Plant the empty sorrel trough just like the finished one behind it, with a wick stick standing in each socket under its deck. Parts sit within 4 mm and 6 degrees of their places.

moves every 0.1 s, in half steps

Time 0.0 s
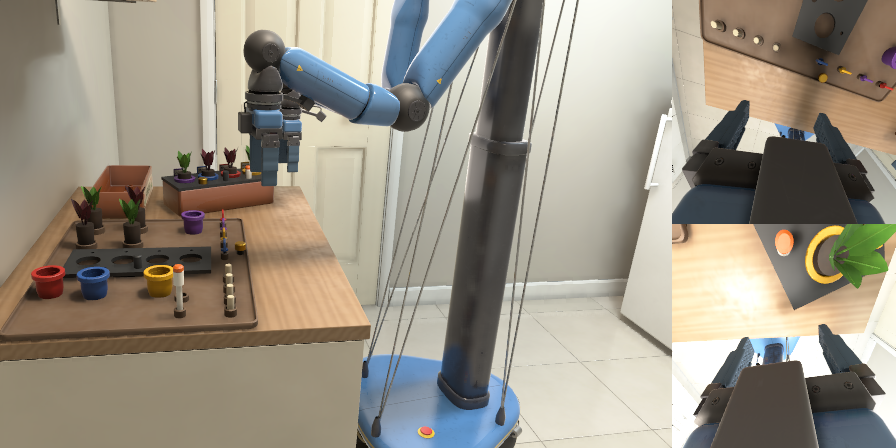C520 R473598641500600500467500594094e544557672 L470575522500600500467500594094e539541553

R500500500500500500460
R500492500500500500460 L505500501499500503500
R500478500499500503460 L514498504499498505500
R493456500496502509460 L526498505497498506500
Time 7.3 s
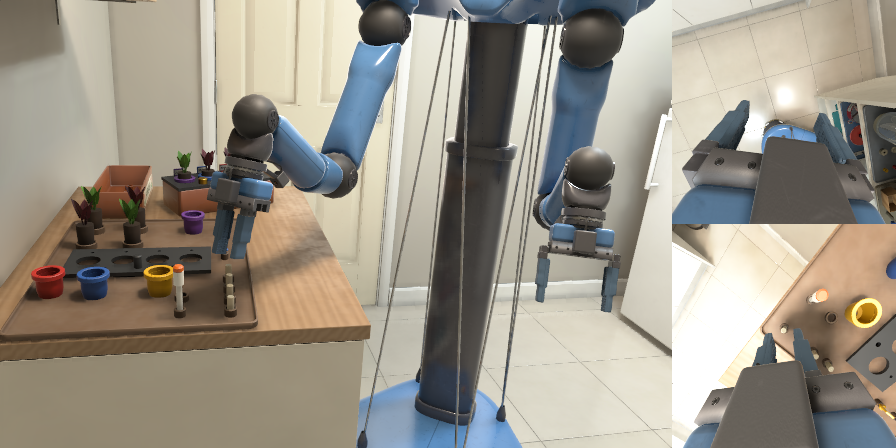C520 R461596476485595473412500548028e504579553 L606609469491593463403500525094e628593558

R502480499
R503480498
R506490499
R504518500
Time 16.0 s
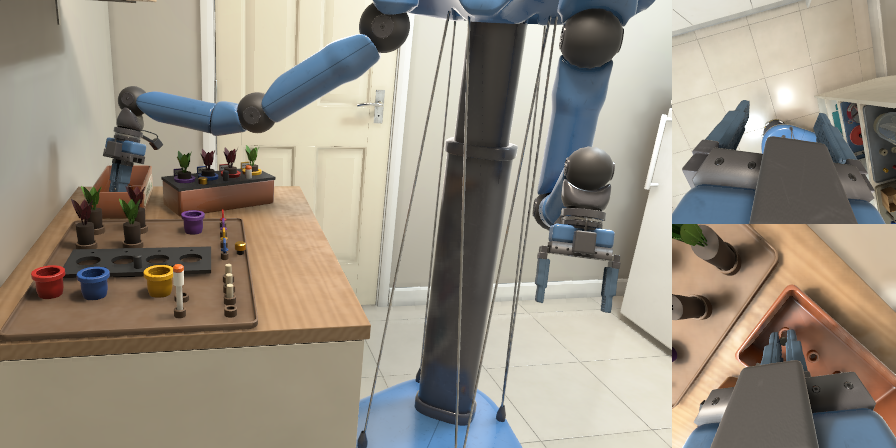C520 R368612603486595472412501548012e456556607 L606609469491593463403500525094e628593558

R501510502
R500510500
R500510500
R500510500
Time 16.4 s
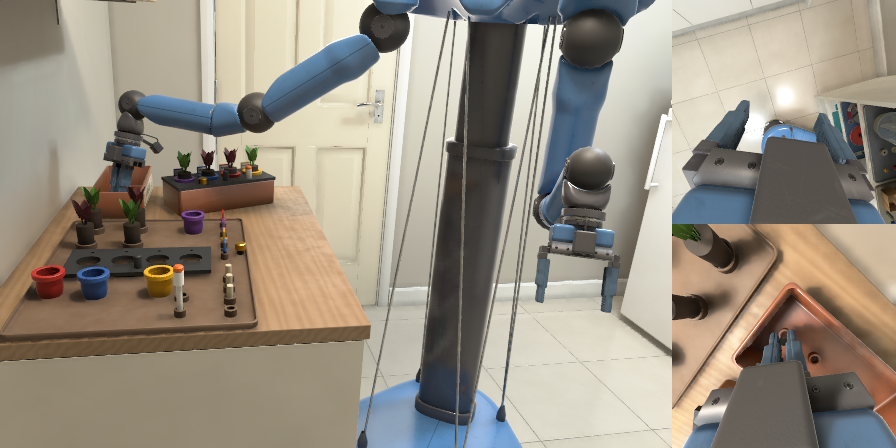C520 R368614603486595472412501548012e456556607 L606609469491593463403500525094e628593558

R500508500
R500506500
R500508500
R500512500
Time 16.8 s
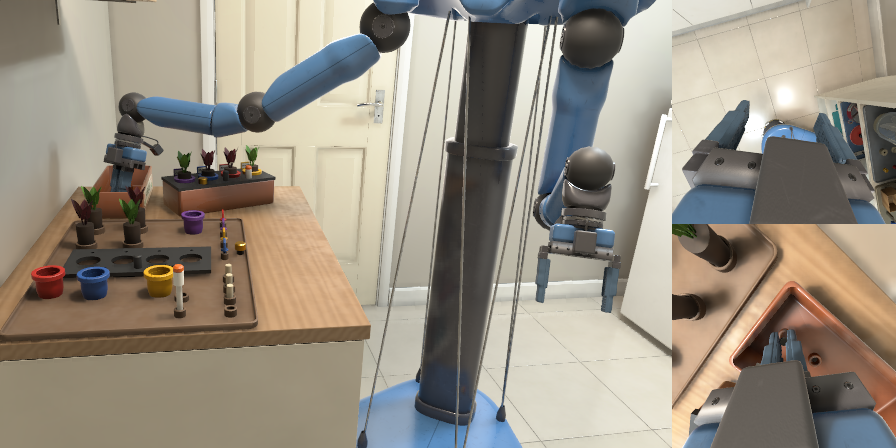C520 R369616604486595472412501548012e456556607 L606609469491593463403500525094e628593558

R500516500
R500510500
hold
hold
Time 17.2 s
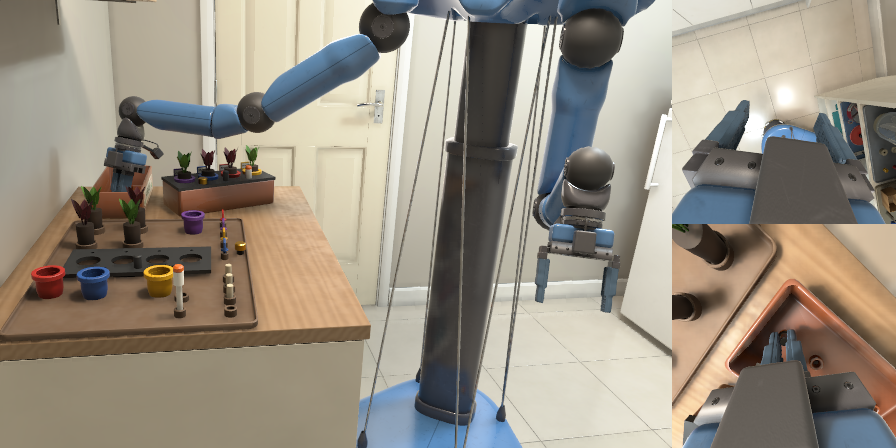C520 R368618603486595472412501548012e456556607 L606609469491593463403500525094e628593558

hold
R500500500500500500517
hold
hold
hold
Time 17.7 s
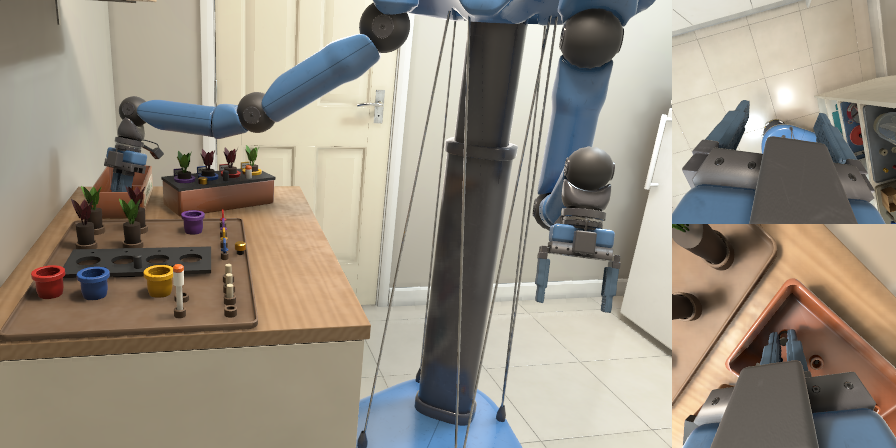C520 R369618603486595472412501548020e456556607 L606609469491593463403500525094e628593558

hold
hold
R500494500
R500488500
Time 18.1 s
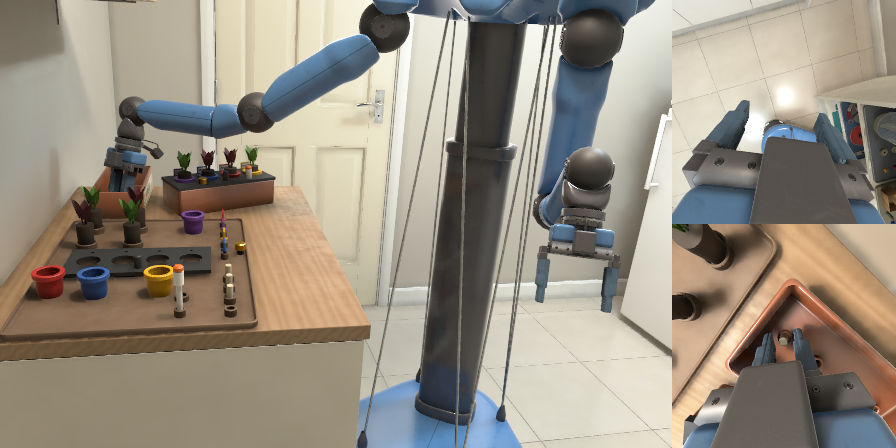C520 R368618603486595472412501548029e456556607 L606609469491593463403500525094e628593558

R500478500
R500470500
R503452498
R508432493
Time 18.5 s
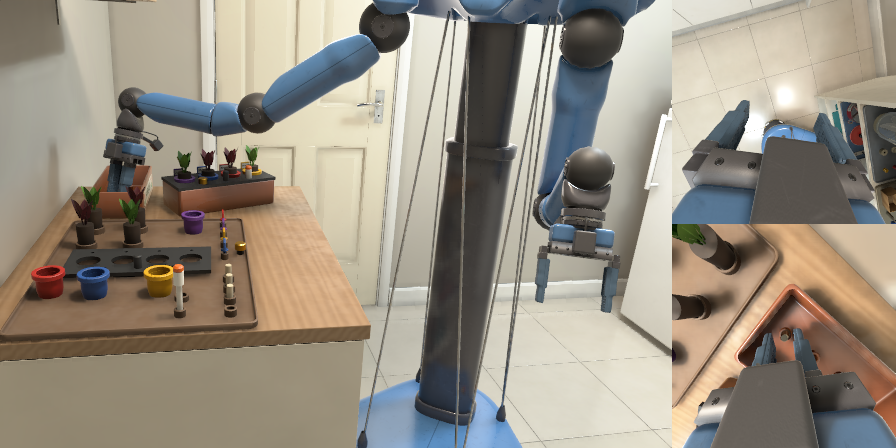C520 R369610603486595472412501548029e456557607 L606609469491593463403500525094e628593558

R517418478498500501500
R531416458
R543426440498500501500
R553442424499502505500
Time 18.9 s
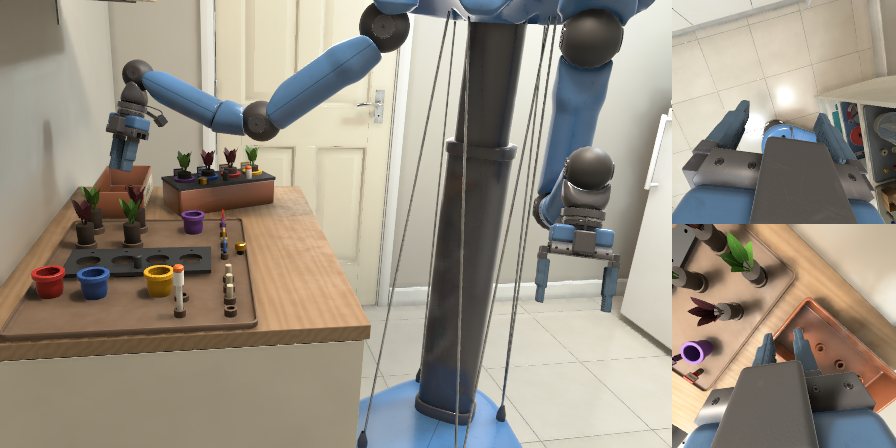C520 R375593595484595472412500548029e460562603 L606609469491593463403500525094e628593558

R559462416496502509500
R562476412494502513500
R564486411494502513500
R567494409493502511500
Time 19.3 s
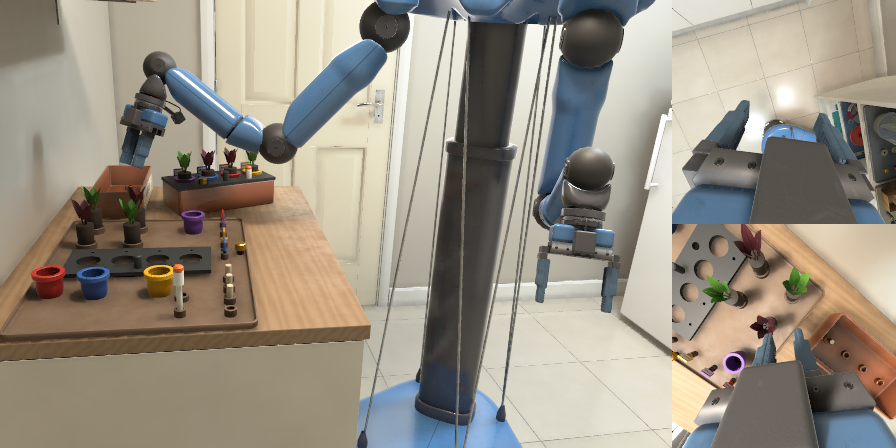C520 R386587579476592470414494550029e472574595 L606609469491593464403500525094e628593558

R566500407492502507500
R566504407495500503500
R567508409496498500500
R567508409495498499500
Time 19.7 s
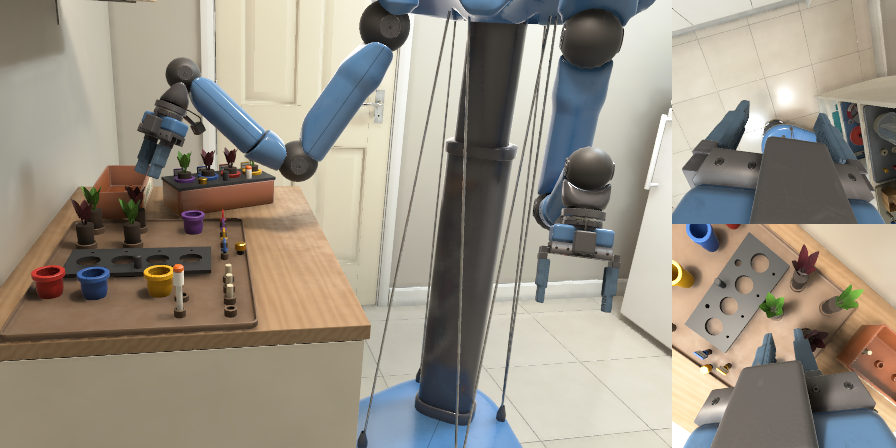C520 R403587557471590466415492551029e484581588 L606609469491593463403500525094e628593558

R568510411495498496500
R566512412497496495500
R567514414499496494500
R569516413499496494500
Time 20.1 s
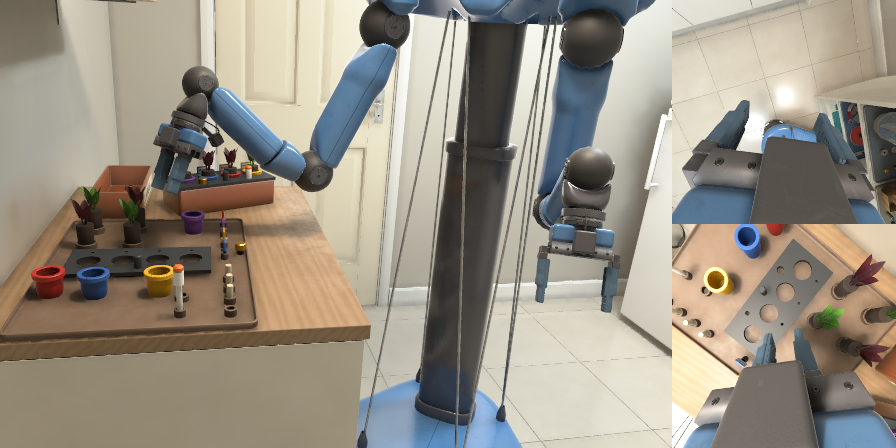C520 R418589538474590464413495550029e493585582 L606609469491593463403500525094e628593558

R567518414500498493500
R567520414502498492500
R567522414500498493500
R566524415500498496500
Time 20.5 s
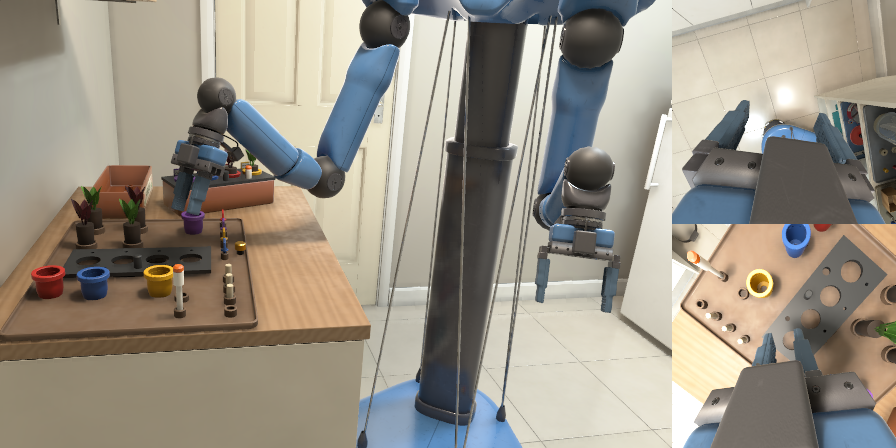C520 R432593521479591465413499549029e500587576 L606609469491593463403500525094e628593558

R564524416
R564524416
R566524415498500501500
R564526416
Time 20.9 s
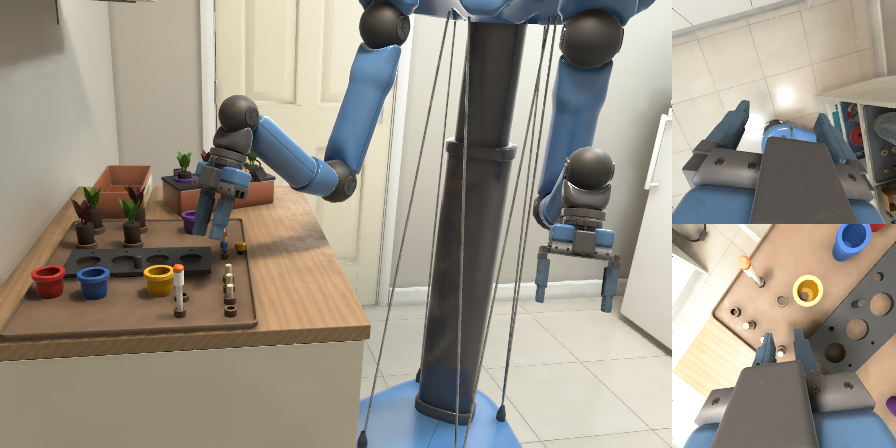C520 R448599500480591465412499548029e506587571 L606609469491593463403500525094e628593558

R556530425496500500500
R544534441
R529532462
R514526480
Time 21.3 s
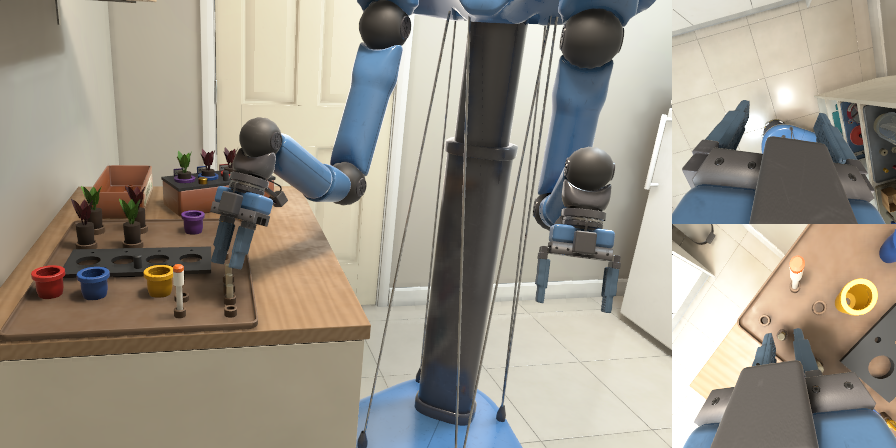C520 R458607487480591463412500548029e510588568 L606609469491593464403500525094e628593558

R505516492
R502506499
hold
R501500502
hold
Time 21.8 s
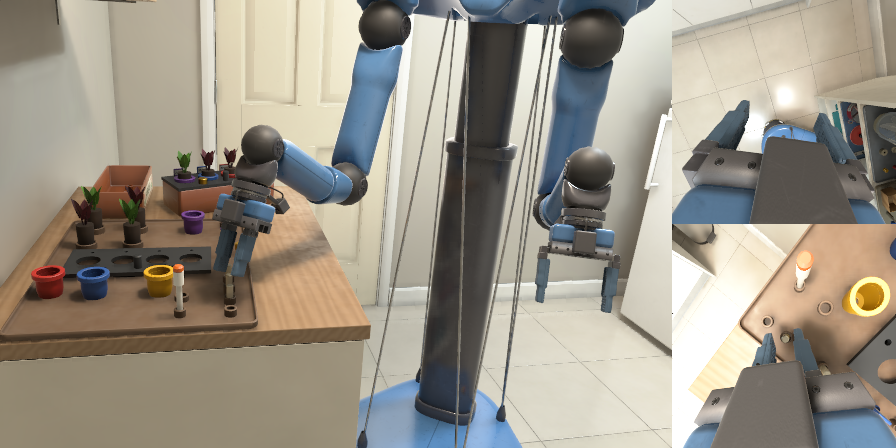C520 R459609486480591463412500548029e511588569 L606609469491593463403500525094e628593558

hold
hold
R500510500
R501522502501498502500
R503532501
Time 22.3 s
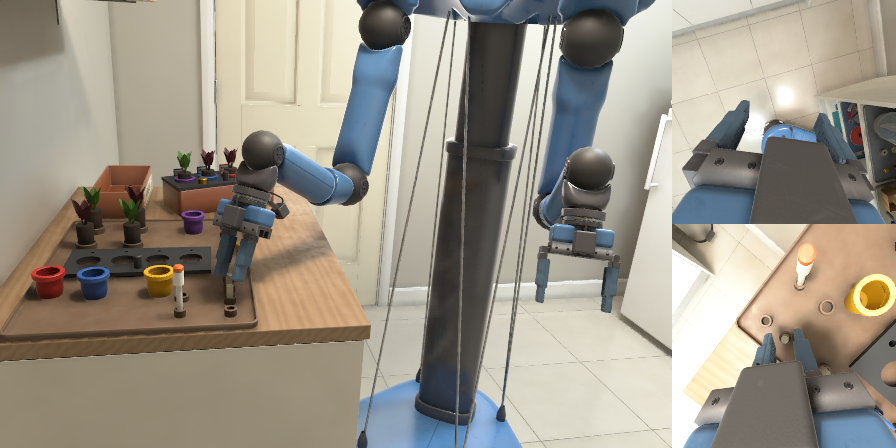C520 R459612486480591463412499547029e512588570 L606609469491593463403500525094e628593558

R503536501
R501528502
R501518502
R500508500
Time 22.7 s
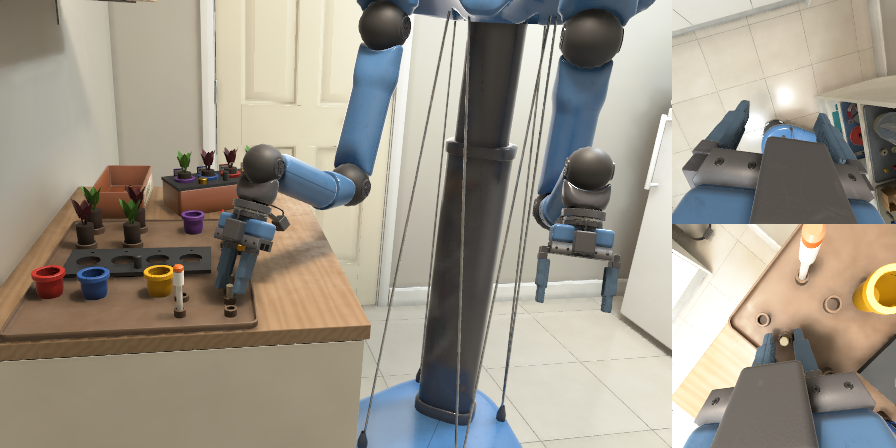C520 R459618486479591463412499547029e513589571 L606609469491593463403500525094e628593558

hold
hold
hold
hold
R500500500500500500481
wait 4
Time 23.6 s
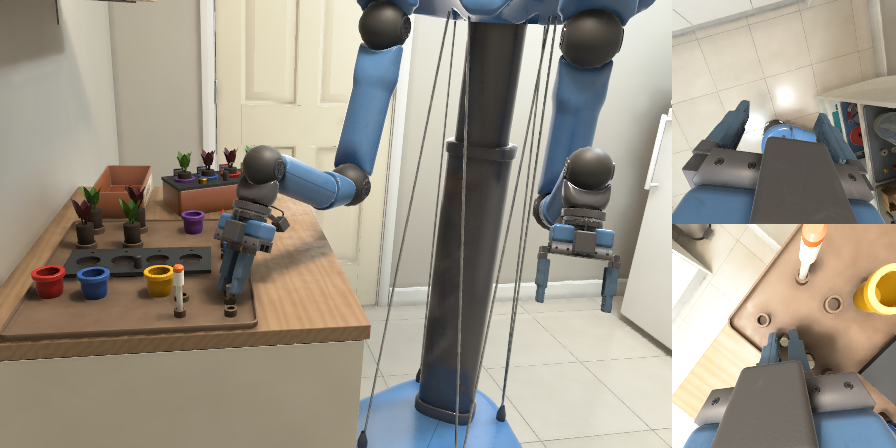C520 R459618486479591463412499547012e513589572 L606609469491593463403500525094e628593558

hold
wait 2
R500496500
R500490500
R500482500
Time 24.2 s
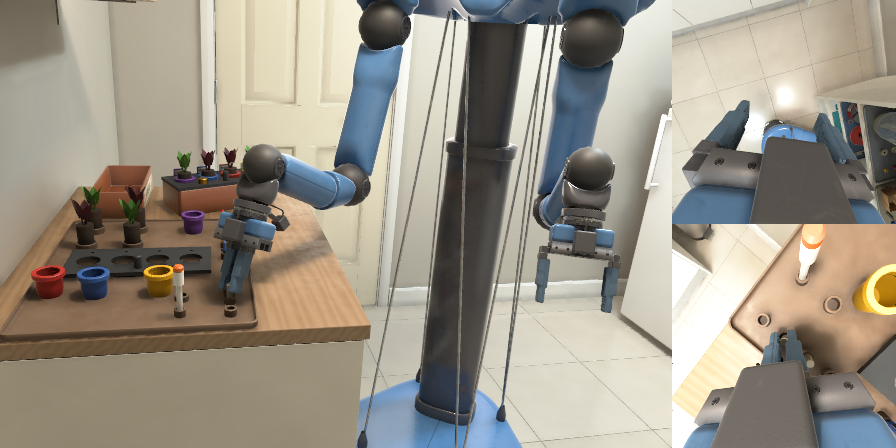C520 R459617486479591463412499547011e513589571 L606609469491593463403500525094e628593558

R500476500
R496464509500502500500
R490448522500508500500
R480440544499512498500
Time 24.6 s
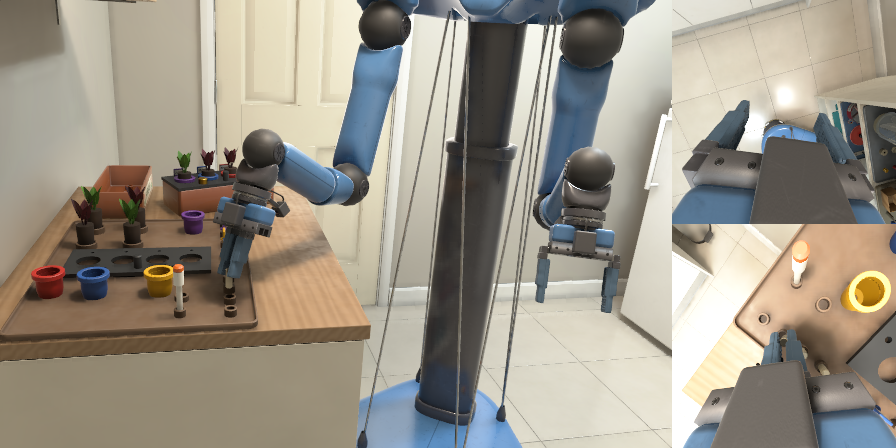C520 R458609488478591464413499550011e512588570 L606609469491593464403500525094e628593558

R469446569500516500500
R462458590500520500500
R460470598500522500500
R457478600500524500500
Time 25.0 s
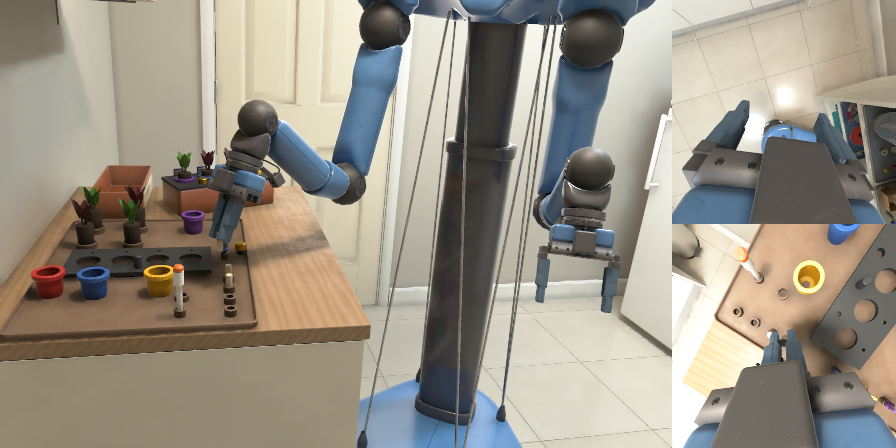C520 R451599506474590466421500562011e511590576 L606609469491593464403500525094e628593558

R456484603500524500500
R456486603502526499500
R453486602502528499500
R453488602501528502500
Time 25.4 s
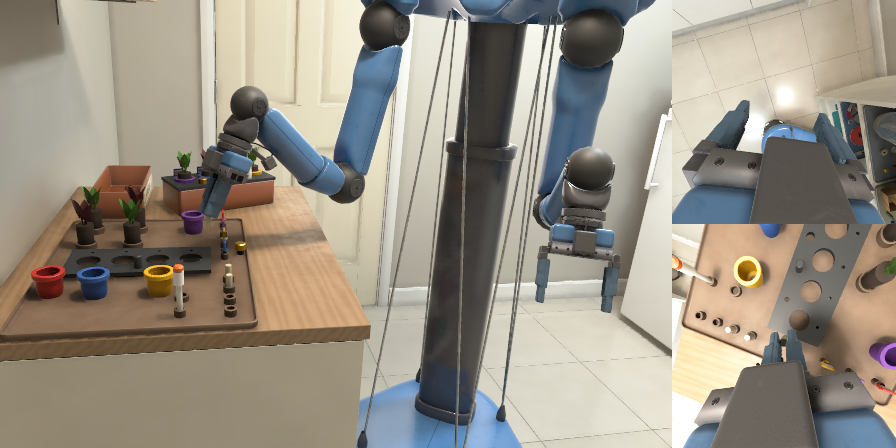C520 R441596528468591472435501576011e510591582 L606609469491593464403500525094e628593558

R451490601499528503500
R447490599501530502500
R442492599501530502500
R439494597500530500500
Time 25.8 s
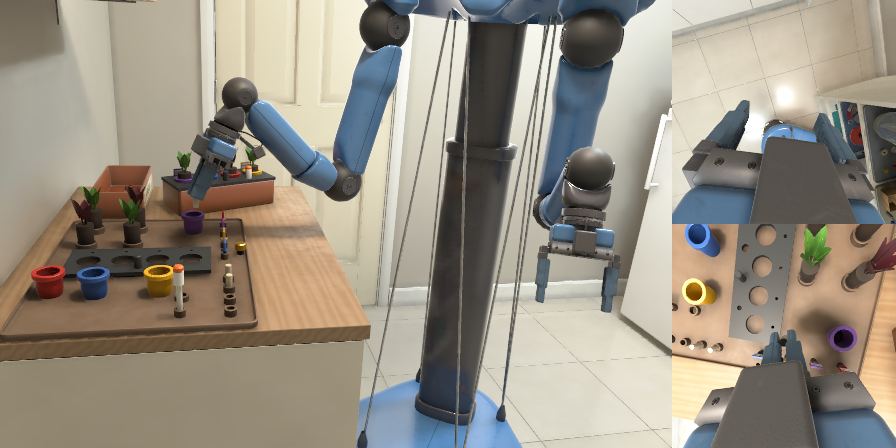C520 R429594550462590479453500588011e508591587 L606609469491593463403500525094e628593558

R438496595502532499500
R437498593502532499500
R433500591502530499500
R429500588502530499500
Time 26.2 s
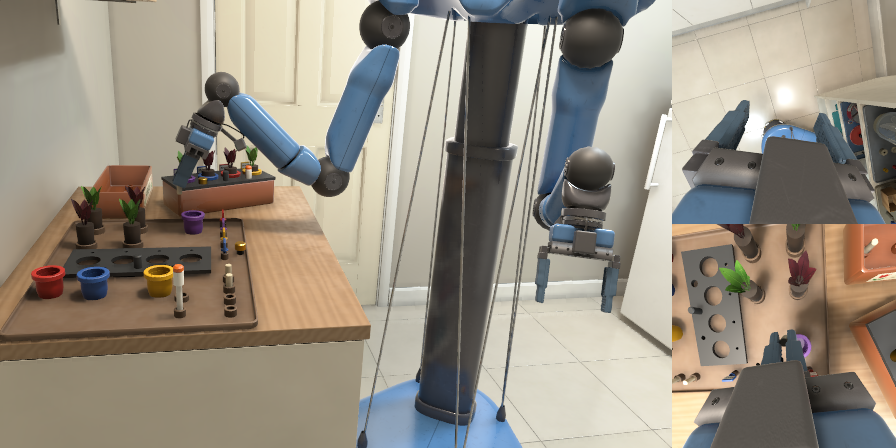C520 R415593570459591488474501597011e500589590 L606609469491593464403500525094e628593558

R428500587500530500500
R426504583500530500500
R424506580501528502500
R421506579501528502500
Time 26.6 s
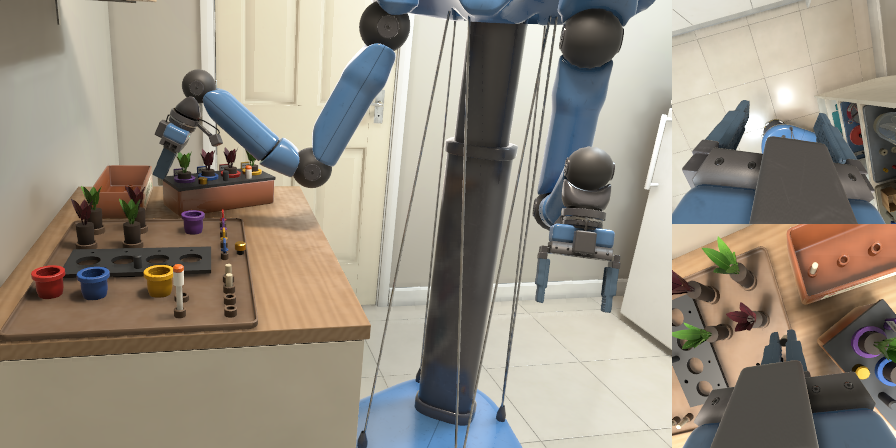C520 R400594586458591496494501600011e489585593 L606609469491593463403500525094e628593558

R420506577500528500500
R419510576502526499500
R419512576503524501500
R421518575501522502500
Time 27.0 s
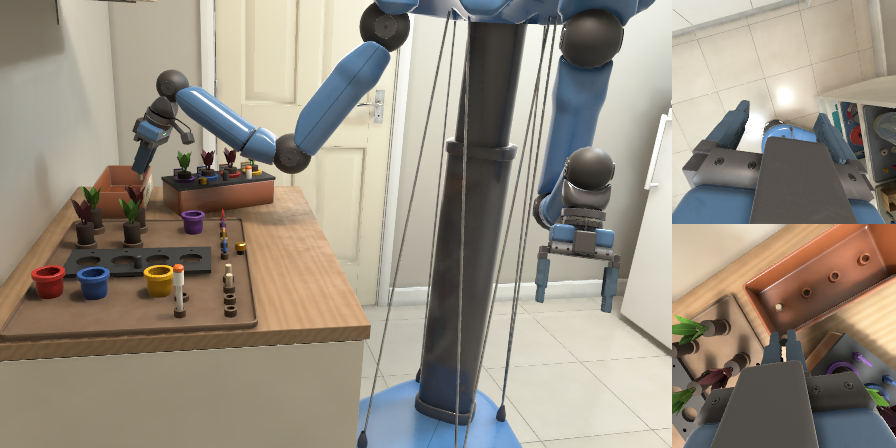C520 R380596605459591506516500599011e477577598 L606609469491593463403500525094e628593558

R423526571501520502500
R435536559501518502500
R454544544500514500500
R471542526500510500500
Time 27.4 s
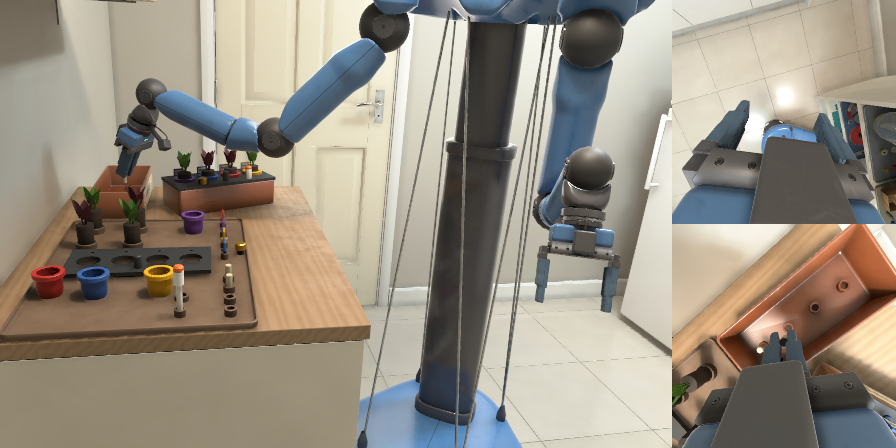C520 R367604619461591512529500596011e467569603 L606609469491593463403500525094e628593558

R486532511501506502500
R494518501
R499508498
hold
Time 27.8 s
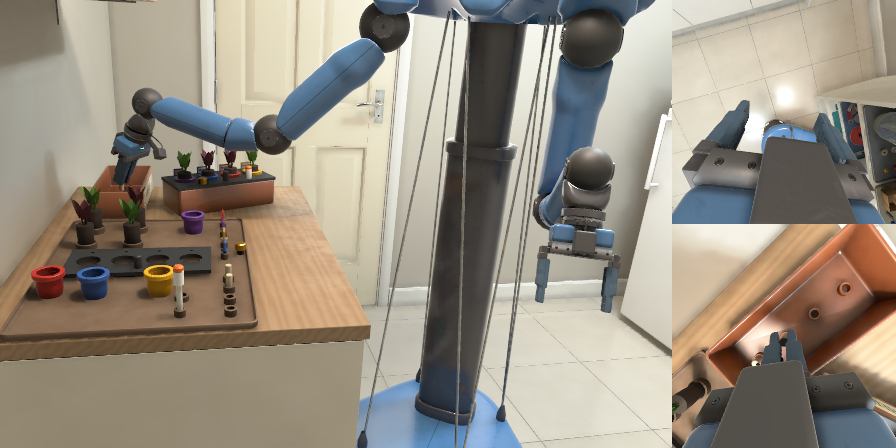C520 R364609620460591513532500595011e466568603 L606609469491593464403500525094e628593558

R502500499
hold
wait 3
R500502500
R501506497
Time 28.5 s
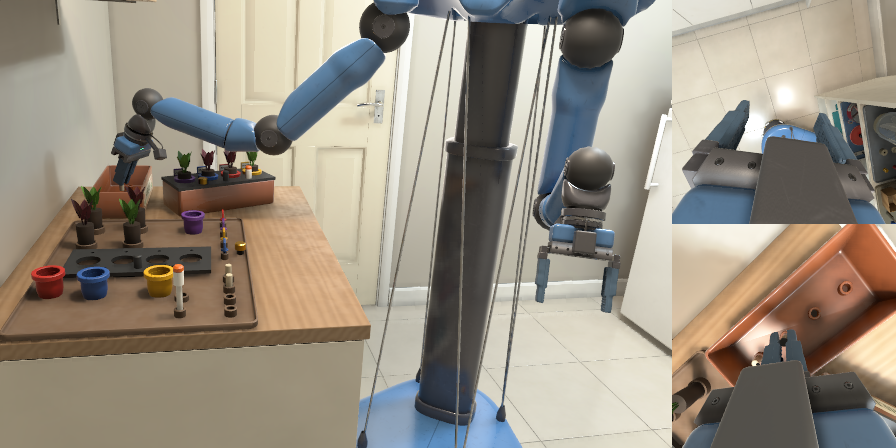C520 R365609620460591513532500595011e466569603 L606609469491593463403500525094e628593558

R501510497
R499510498
R500510500
R500510500
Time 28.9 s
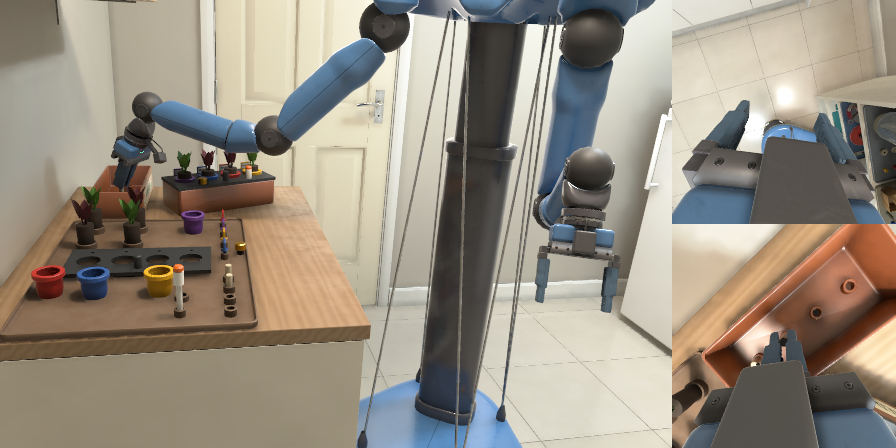C520 R365611620460591513532500595011e467569603 L606609469491593463403500525094e628593558

R502512499
R500510500
R500510500
R500508500
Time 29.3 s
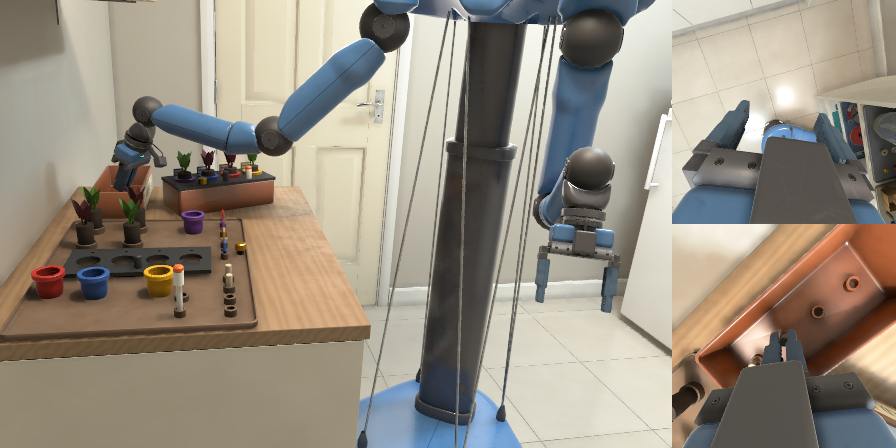C520 R365614620460591513532500595011e467569603 L606609469491593463403500525094e628593558

R500508500
R500508500
R500508500
R500510500
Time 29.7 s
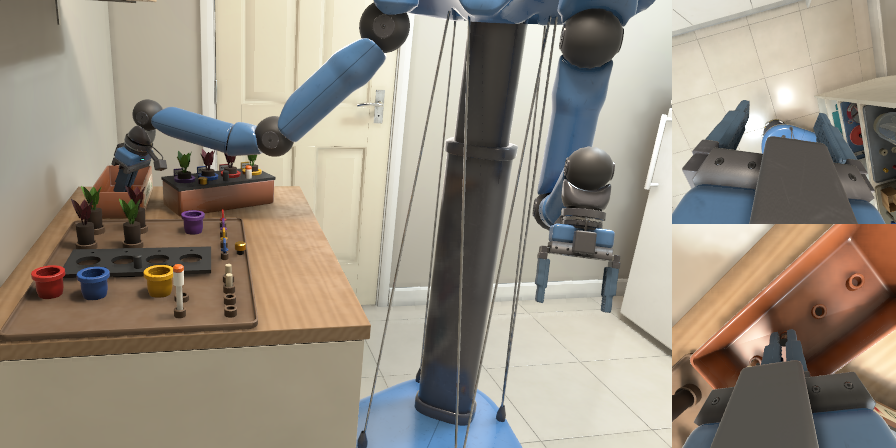C520 R365616620460591513532500595011e467569603 L606609469491593463403500525094e628593558

R500510500
R500508500
hold
hold
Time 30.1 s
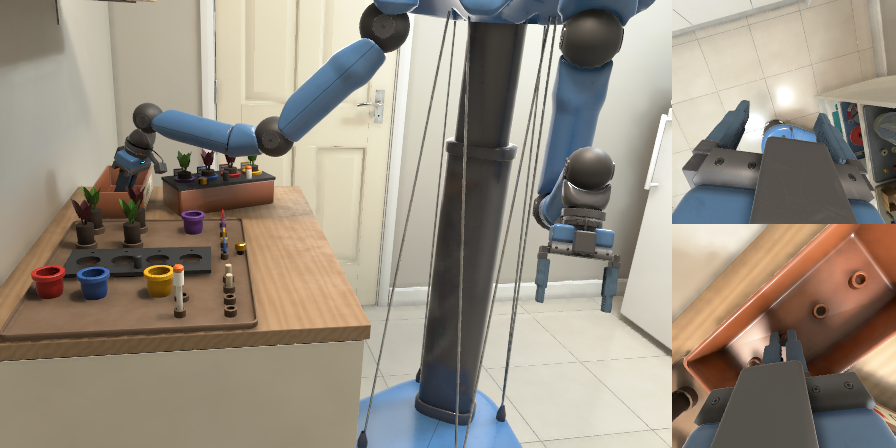C520 R365618620460591513532500595011e467569603 L606609469491593463403500525094e628593558

hold
R500500500500500500517
hold
hold
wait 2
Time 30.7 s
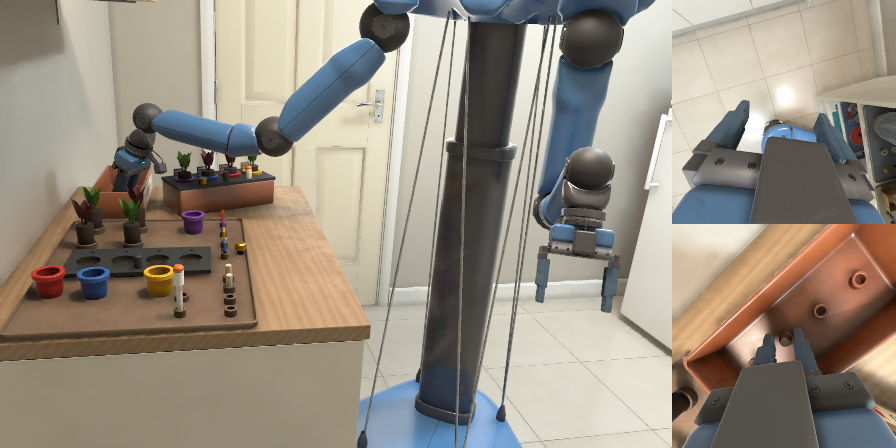C520 R365618620460591513532500595028e467569603 L606609469491593463403500525094e628593558

hold
R502496499
R502488499
R501480502
R501470502
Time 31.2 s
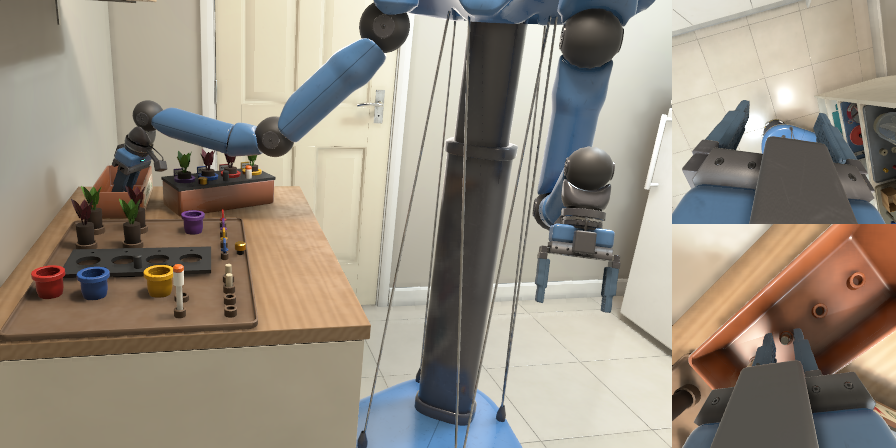C520 R365615620460591513532500595028e467569603 L606609469491593463403500525094e628593558

R504458495
R517446485500496500500
R536442470500494500500
R557450450500492500500
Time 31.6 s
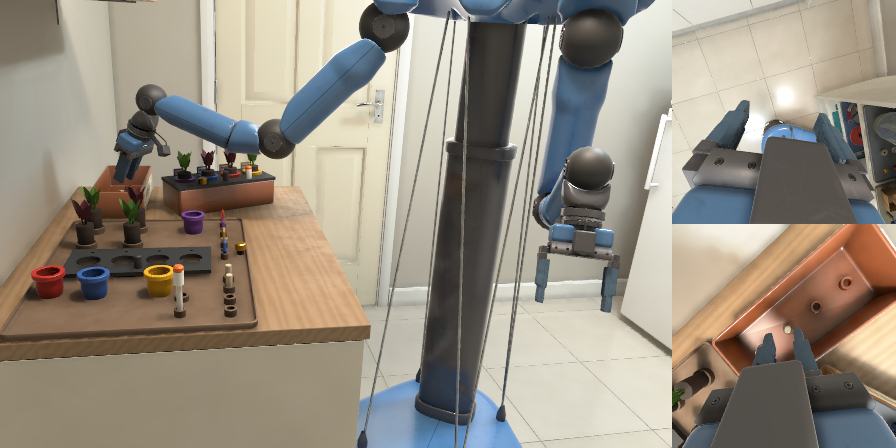C520 R369604616460591512529500596028e469572601 L606609469491593463403500525094e628593558

R573462436500490500500
R582474430500488500500
R584482429499488498500
R581488429499486498500
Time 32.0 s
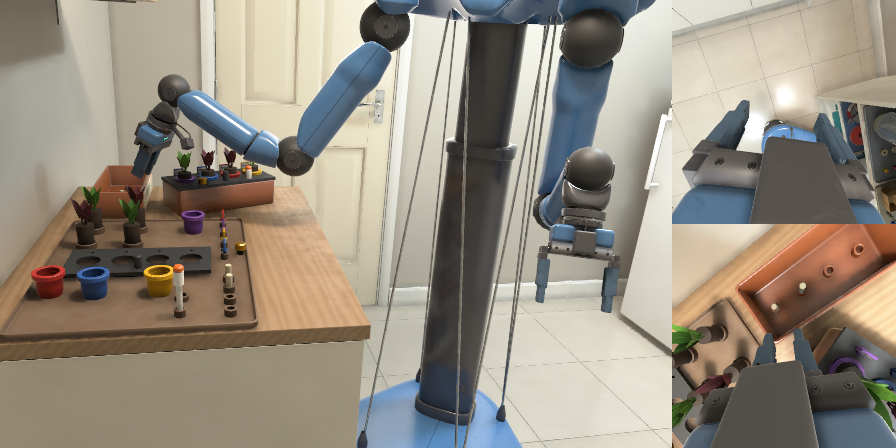C520 R386598602458591509521500598028e481581596 L606609469491593464403500525094e628593558

R582492426500486500500
R582494426500486500500
R581494424499484498500
R579496421499484498500
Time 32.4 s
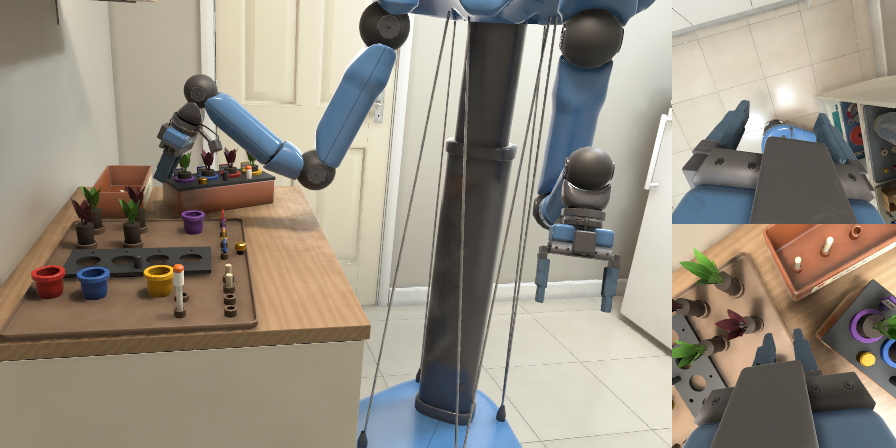C520 R404596586457590504510500599028e495587591 L606609469491593463403500525094e628593558

R576498416499484498500
R572500413500484500500
R569502413500484500500
R565502410500484500500
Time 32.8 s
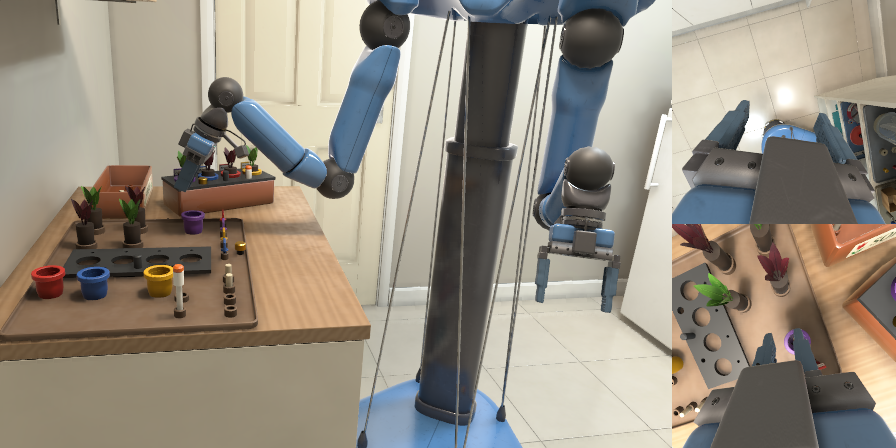C520 R420595568457590499498500600028e506590588 L606609469491593463403500525094e628593558

R562504408500482500500
R560508404499484498500
R557508404499484498500
R551510402499484498500
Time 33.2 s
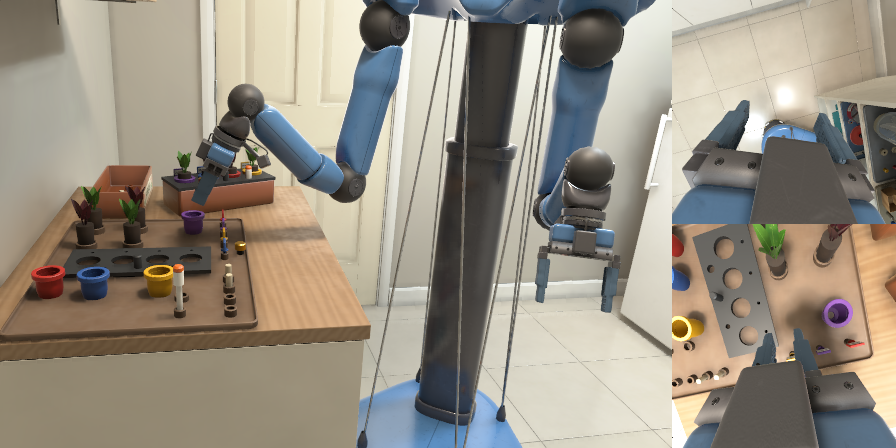C520 R433596547457590494486500599028e512591585 L606609469491593463403500525094e628593558

R549512401499484498500
R545514399500486500500
R545514399500486500500
R543514400499486498500
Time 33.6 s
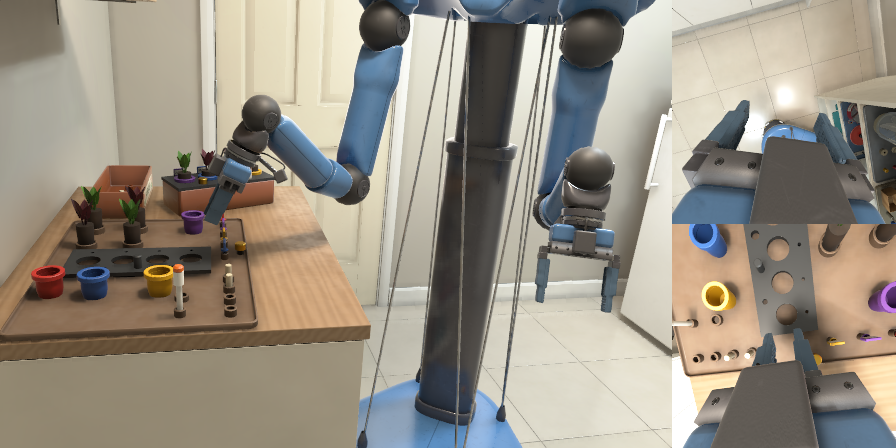C520 R444599525458590490475499597028e514591579 L606609469491593463403500525094e628593558

R543514400499486498500
R541516401497488499500
R538520410498490501500
R532526428500492500500
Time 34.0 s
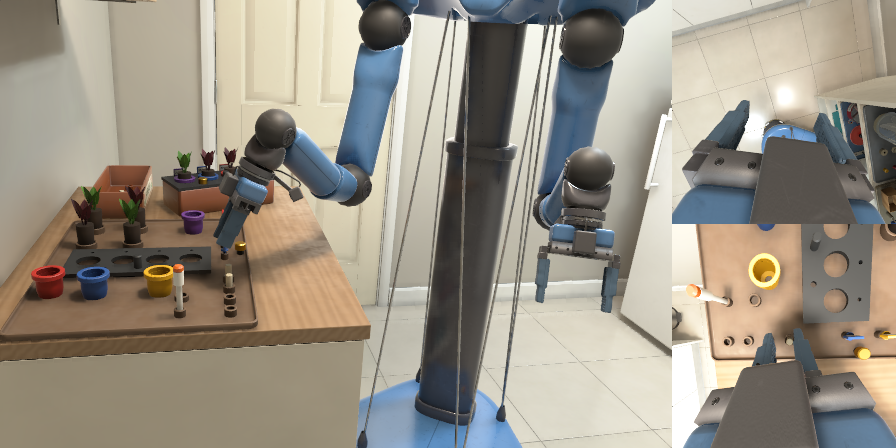C520 R453603504460590486467500594028e514589572 L606609469491593463403500525094e628593558

R522528450499494498500
R511526475
R504518491
R502508499500498500500
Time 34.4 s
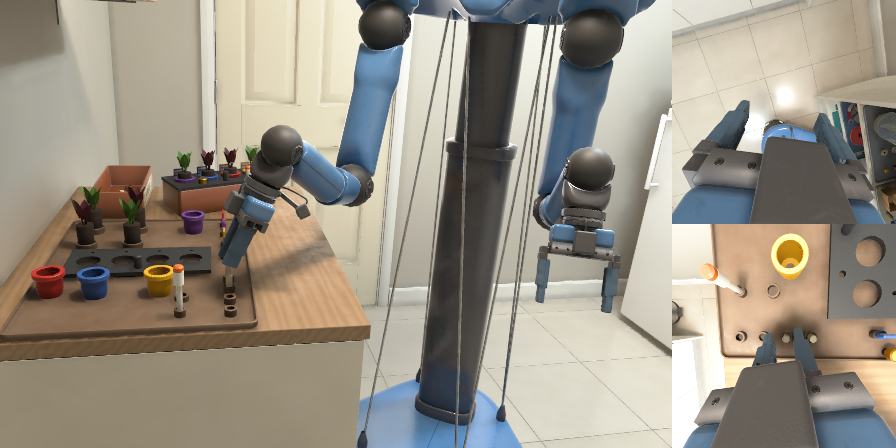C520 R457609497460591485464500593028e514589570 L606609469491593464403500525094e628593558

hold
hold
hold
hold
R498510501
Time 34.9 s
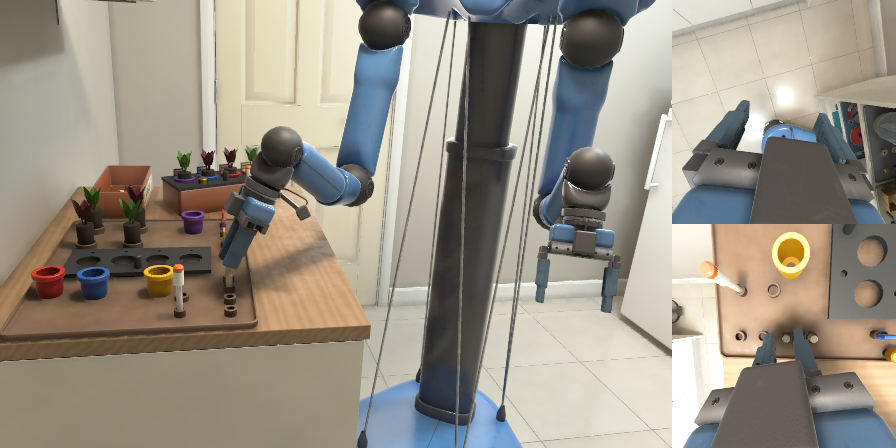C520 R457609497460591485464500593028e515589570 L606609469491593464403500525094e628593558

R501522502
R501532502
R501536502
R501530502
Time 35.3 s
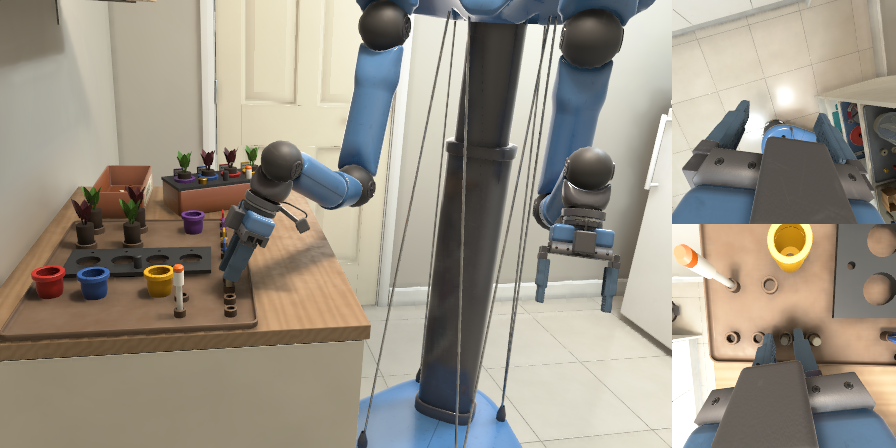C520 R457616497461591485464500593028e516590572 L606609469491593463403500525094e628593558

R500518500
R500508500
R500502500
hold
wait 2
